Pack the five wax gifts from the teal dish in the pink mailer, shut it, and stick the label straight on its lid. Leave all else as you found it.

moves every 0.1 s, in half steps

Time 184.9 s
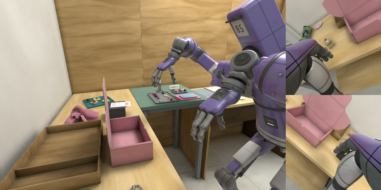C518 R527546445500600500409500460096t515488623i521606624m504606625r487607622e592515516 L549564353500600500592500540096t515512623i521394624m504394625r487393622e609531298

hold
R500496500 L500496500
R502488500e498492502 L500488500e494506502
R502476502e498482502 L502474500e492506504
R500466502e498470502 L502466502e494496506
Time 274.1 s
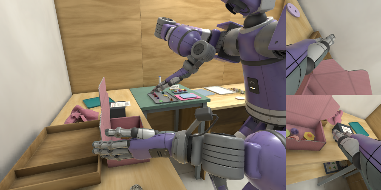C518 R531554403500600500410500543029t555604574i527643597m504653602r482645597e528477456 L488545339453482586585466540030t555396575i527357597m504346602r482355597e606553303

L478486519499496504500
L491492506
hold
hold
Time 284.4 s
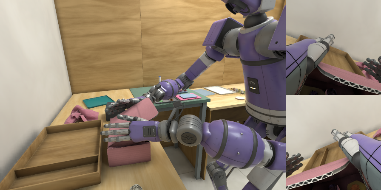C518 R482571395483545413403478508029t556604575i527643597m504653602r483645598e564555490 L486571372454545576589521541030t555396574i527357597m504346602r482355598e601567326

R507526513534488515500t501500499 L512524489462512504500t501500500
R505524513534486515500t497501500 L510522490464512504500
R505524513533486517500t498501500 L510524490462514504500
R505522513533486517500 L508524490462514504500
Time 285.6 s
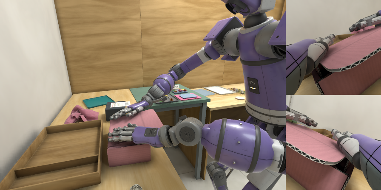C518 R484587403477586454420456459030t556603574i527643597m504653602r483645598e554540497 L490586366463586535589543487030t556396574i527357597m504346602r482355598e595555310

Rt499501500 L473480535492518500500
L459492548492522500500
L454502553492522500500t501500500
R500496500t501500500 L455506549492518502500
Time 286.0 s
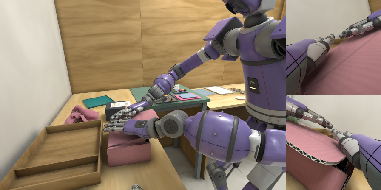C518 R484587403477586454420457459029t556604574i527643597m504653602r483645598e554540497 L483584374468588534586542472030t555396574i527357597m504346602r482355598e583550312

R504474501505502497500e486472509 L470518533494514501500
R514450499513506493500e474452512 L485530518498508500500
R531444493520508487500t499500500 L495536505500504500500t501500500
R550460487525508484500t498501500 L498536502500502500500
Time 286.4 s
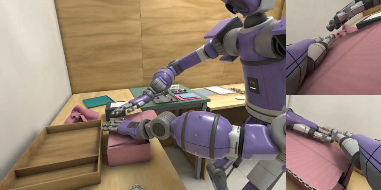C518 R487579403480590462417464459030t557603574i527643597m504653602r483645598e550533499 L479589379470589534584541465030t556396574i527357597m504346602r482355598e577548315

R558474485527510484500 L500524500t499500500
R562480484529510481500t499500500 Lt497499500
R562482486529510481500 Lt496499500
R559482487529510481500 Lt499500500
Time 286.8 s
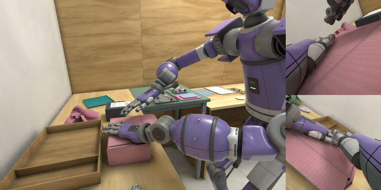C518 R500575401489598481410482460029t555604574i527643597m504653602r483645598e545530494 L479592379470589534584541465030t554396574i527356596m504346602r482355598e576548316

R559480487529510483500
R555480488527510484500e462484449
R537486492518506490500 Li500501501
hold
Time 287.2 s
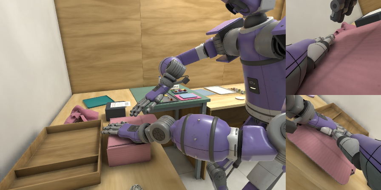C518 R511571400499600499407498464030t556603574i527643597m504653602r483645598e538527485 L479592379470589534584541465030t555396574i527356596m504346602r482355598e576548316

hold
Li500502502
hold
R500500500
Rt500500501i500493507m500499501
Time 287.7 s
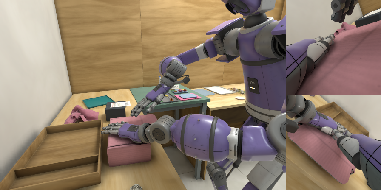C518 R511571400499600499407499464029t556603574i527643597m504653602r483645598e538527485 L479592379470589534584541465030t555396574i527356596m504346602r482355598e576548316

Rt502494507i498455523m500479516r500492508
Rt500482516i495412506m500422521r503445524 Li501502502
Rt491472522i494411462m501393483r506402500
Rt479470520i496448446m501418445r507409456 Li500502503
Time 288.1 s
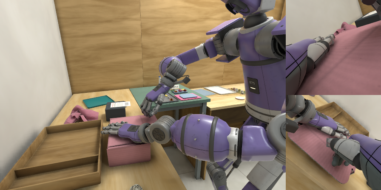C518 R511571400499600499407499464000t551582594i521544587m505554608r484562613e538527485 L479592379470589534584541465030t555396574i527357596m504346602r482355598e576549316

Rt481482511i499488462m501466446r508451442 Li500503503
Rt489492503 Li500502503
Rt496495501i500501496m500500493
Rt499495502m500501495r500501494
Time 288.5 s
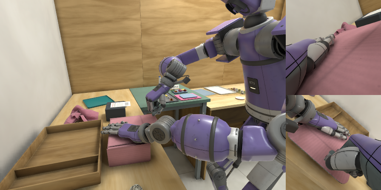C518 R511571400499600499407499464000t536568601i521542564m505540567r490536563e538527485 L479592379470589534584542465030t555396574i527356597m504346602r482355598e577549316

R497512497t499496502 Li500502502
R494530489t499498500m500500498 L500502502i500501501
R493546485
R492546490 Li500502502
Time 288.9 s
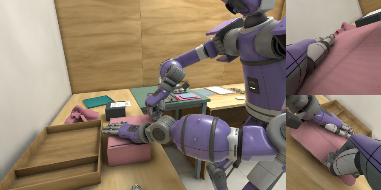C518 R510578398499600500407499464000t535565602i520542563m505540564r491538559e539530483 L479592379470589534584542465030t555396574i527356597m504346602r482355598e576549316

R493544495
R491542498
R491540498
R487542499 L498502500
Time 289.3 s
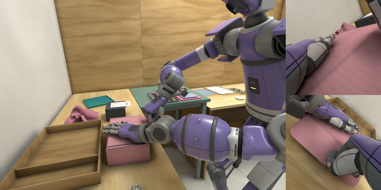C518 R509585397498600499407498463000t534567598i520543563m505540564r491538559e540534482 L479592380470589534584542465030t555396574i527357597m504346602r482355598e577549316

R490536500502500498500t499499503
R494524501
R502502502e496494499
R511480504t500498505e492484502
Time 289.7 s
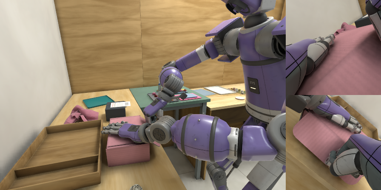C518 R508586397498600498407498463000t534567598i520543563m505540564r491538559e541535482 L479592380470589534584542465030t555396574i527357597m504346602r482355598e576549316

R528468504t500498505
R549472499t500497506 L500502500
R564490492 L502496502500500492500
R568510483t499500500 L504486501503498477500
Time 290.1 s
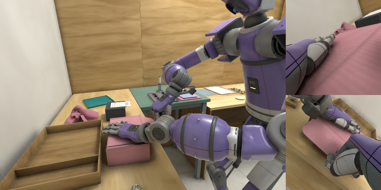C518 R519582396499600499407499463000t535564605i520542563m505540564r491538559e541534482 L480591380473590535585539465030t555396574i527357597m504346602r482355598e576548316

R554518484t500501498 L506478501506498464500
R528512490 L506474501506500462500i499502502
Rt500501498 L506474501506502462500
L507474503508500461500i498501501
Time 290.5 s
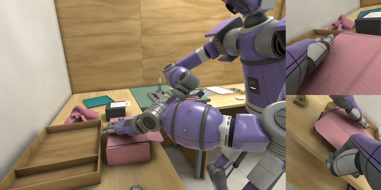C518 R524584394499600499407499464000t535565602i520542563m505540564r491538559e542538480 L482586380497592539593517466029t555396574i527358598m504346602r482355598e571542315

L504474501507500459500i498501501e465466508
L502474500506500462500e462466513
L500476500506500462500
L498476500506500462500
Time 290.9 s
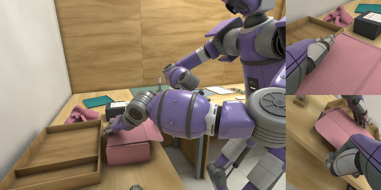C518 R524584394499600499407499463000t535565602i520542563m505540564r491538559e542538480 L483581380522587544594493467029t555396574i526358598m504346602r482355598e564536318

L498480500506500470500
Li499501502
L500498500
Li500500501
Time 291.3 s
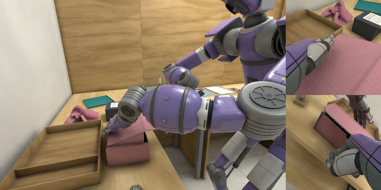C518 R524584394499600499407499463000t535565602i520542563m505540564r491538559e542538480 L484579380530584545593485467030t555396574i526357598m504346602r482355598e560533321

Li500499500
R498494490502504498500e488494484 L502498500500502492500
R496480472504512491500 L502494502502502481500
R490476465504514489500 L502492502504504481500
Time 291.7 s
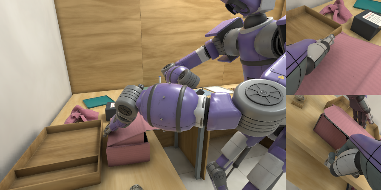C518 R524582391503600501405503468000t535565602i520542563m505540564r491538559e540537476 L484577381537581546591478466030t555396574i526357597m504346602r482355598e558532322

R482484475 L502498500501502487500
R475494491500502500500 Li501500499
R472496496498500509500 Li500501500
R464496496495500515500 Li500500499
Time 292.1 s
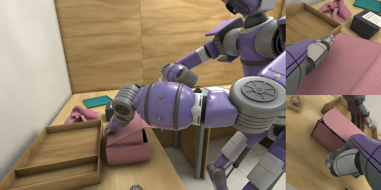C518 R519580388501600500405501470000t534565602i520542563m505540563r491538559e538537472 L484577380539580546591476465031t555396574i526356596m504346602r482355597e557531324

R456498493494500520500 L502504502i500502501
R451502492494500520500m500501502 Li501501500
R449504493494500518500e498496502 Li501502501m501500500r501501501
R452506494e496492501 Li501501499m501501500
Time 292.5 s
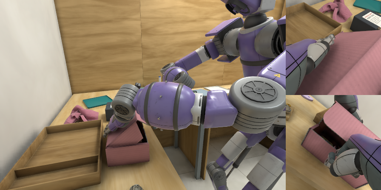C518 R510580386487599496406486470000t534565602i520542563m505540564r491538559e538537472 L484577380539580546591476465031t555396574i527356596m504346601r482355597e557531324

R456506495499500496500e493488495 Li500502501r501501501
R465506498505500485500 Li501501499
R473506498508500474500 Li500501499r500501501
R482502500511500467500 Li501499497
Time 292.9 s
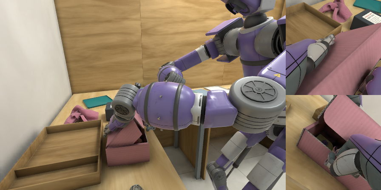C518 R504582386499600500405499470000t535565602i520542563m505540564r491538559e536534470 L484577380539580546591476466030t555396574i527355596m505347602r483355597e557531324

R488498501510500463500 L504504501i501500498
R490494502510500461500 Li501498495
R493492504512500461500 Li501499496
R495492503510500469500m501500500 Li501498494
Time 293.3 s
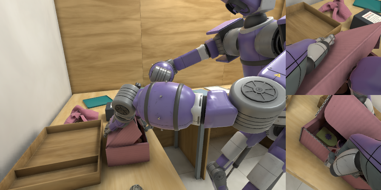C518 R504580387524597508408526471000t535565602i520542563m505541565r491538559e533530465 L484577380539580546590475465031t555396574i528354593m505347601r483355596e557531324

R497496503504500483500 Li500499496r500501502
Li499501502
Li499502505
Lr500502503
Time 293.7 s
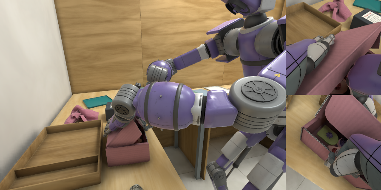C518 R504580387528596508409529471000t535565602i520542563m506541564r491538559e532529463 L484577380539580546590475465031t555396574i527354594m505347601r482353595e557531324

Rm499499500 L502508502499500506500i500503504
R500506502m499499499 L502516502498500517500i500502503
R505510503 L504522501495502524500i500502503r500503504
R509510502 L504526501496502529500r500504504
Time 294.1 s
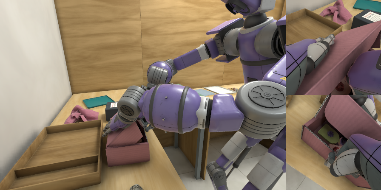C518 R505581387529595509409530471000t535565602i520542563m505540564r491538559e533530463 L484579380529585543593486465030t555396574i527356596m505347601r482354596e559533321

R511510504e501500504 L504528501497500531500
R511512504 L502528502496500529500i500501501r501503502
R511510502 L500526502496500529500i500501500
R513508501m500501500 L500526502498500529500t502500500i500501501
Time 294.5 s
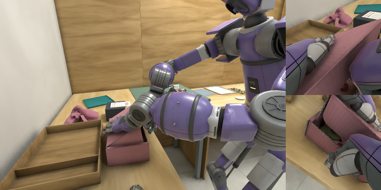C518 R508584387529595509409530471000t535565602i520542563m505540563r491538559e533531465 L483584380511591540594504465030t555396574i526355595m505347601r482358599e565537317

R517504502 L500524500498500529500i501503503r500499499
R524502505 L498524498496500529500t499500500r500500501e524518489
R532498507m500500501 L496526499497500531500i501503504r500498499
R545494510 L494528499496500536500i500503504
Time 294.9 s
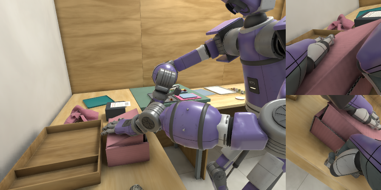C518 R513584388529595508409530471000t535565602i520542563m505540564r491538559e534532466 L481588380492592538591522465030t555396574i527356596m505347601r482356598e570541315

R543486527499500506500 L494528499496502536500t501500500r500499498
R531478559497502521500 L492528500494502538500t501500500
R517474584493504532500e526488599 L492524500495500534500i500503503
R512474594492504537500e536484609 L494518499497500525500
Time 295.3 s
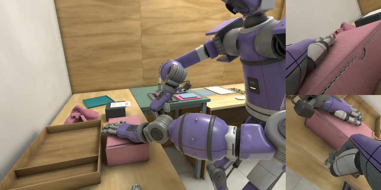C518 R519579401513599505405513472000t535565602i520542563m505540564r491538559e538532479 L478592379470589534583542464030t556396574i527357597m505347601r482355597e575547316

R511472596492502537500e547482609 L496512501497500515500
R512472594492502537500e556482604
R508476574494502528500
R504488536 L500506500500500502500
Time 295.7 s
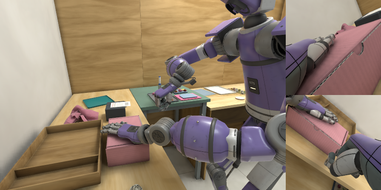C518 R520574417490599499404490474000t535565602i520542563m505540564r491538559e548528500 L478592379466588533581545463029t556396574i527357597m505347601r482355597e576549316

hold
R500502498 L500506500
R498500500500500500500
R498500500
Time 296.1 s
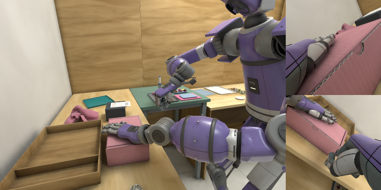C518 R520574417490599499404490474000t535565602i520542563m505540564r491538559e549528501 L478592379466588533581545463029t556396574i527357597m505347601r482355597e576549317

hold
Rt500499502i500498504
Rt499488511i500494525m500498512
Rt494462523i501511552m500510540r500501502 Li499501502
Rt487439521i504550557m500541556r500501504
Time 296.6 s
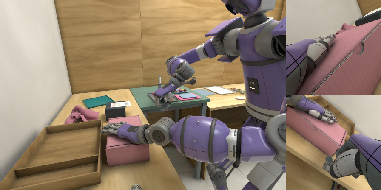C518 R520574417490599499404490474000t535550615i520536590m505538581r491538560e549528501 L478592379466588533581545463030t556396574i527357597m505347601r482355597e576549317

Rt487446511i504561538m501564545r500502506
Rt487460499i502551508m501555520 Li500501501
Rt491479496
Ri500510497m500510499 Li500501500
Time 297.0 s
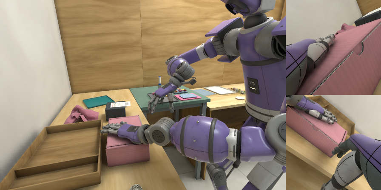C518 R520574417490599499404490474095t518492624i524602625m506603626r491540565e549528501 L478592379466588533581545463030t556396574i527356597m505347601r482355597e576549317

Ri500504499
R498500502500500502500t499502501i500496501m500498500 L500502500i500502502
R490500521497502513500t500509501i500489501m500492500 L500484500
R481502543493504526500t500511501i500486501m500488500 L503462495500502502500i499503503
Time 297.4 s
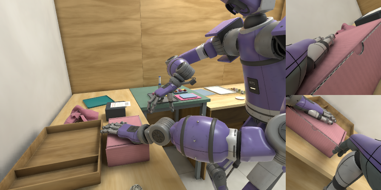C518 R519574419487599499404487474095t515491624i524599626m506602625r491540565e550528502 L478592379466588533581545463029t556396574i527357597m505347601r482355597e576549316

R478502556491504533500t500513501i500489500m500489500 L513452466496510501500i500501501
R478502558491504535500i500490500m500488500 L526458433492518500500i500499499
R478500556493504534500i500489500m500488500 L532470405487522499500i500498498m499500501
R477502554493502534500t500502498i500490500m500488500 L533478399487522497500
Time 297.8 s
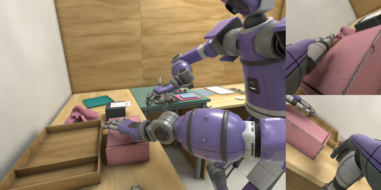C518 R513574430463593494410463478066t515504625i524584626m506586625r491540565e562526514 L482584367470590531577542452029t556396574i527357598m505347601r482355597e578537304

R475502555491502535500t500507499i500489500m500488500 L533480400487524497500i500499499
R476504557491504535500t500509500i500489500m500488500e541482530 L533478399485526497500
R476502557491504535500t500511500i500494500m500495500e534484523 L535476398485526497500
R474502559492504537500t500511500i500496500m500495500e529488518 L532476397485526497500
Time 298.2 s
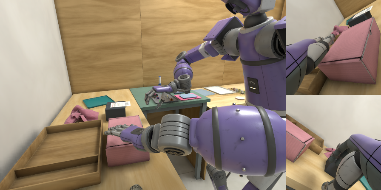C518 R507573441442581490421441483044t515513625i524571626m506573626r491540565e571522520 L489579347476593526568535436030t556396574i526356597m504347602r482355597e584530295

R474504557494504536500t500511500 L523484429489520496500
R474502557492504537500t500501499i500496499m500496499 L507490468
R466506561491504535500t499500500i500499500m500499500
R457508563491502535500t499500500
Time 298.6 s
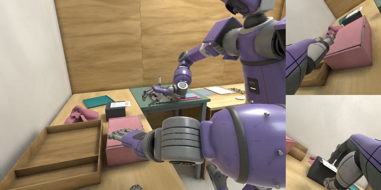C518 R501574454424563487438423489034t515520624i524568625m506569625r491540565e575522522 L492577337479595524562531428030t556396574i526356597m504347602r482355597e586528293

R437516541494502528500t500506500i500499500m500498500
R421524513497502521500t500502500i500500499m501500500
R436522498t500503500 L500502500
R471508498499502504500t500501500i500501500m500501500
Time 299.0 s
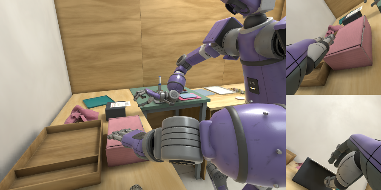C518 R487577458415550486450414492031t515523624i524569625m507569625r491540565e571529518 L492577337480595523563531428030t556396574i526356597m504347602r482355597e586528293

R496500501
hold
hold
hold
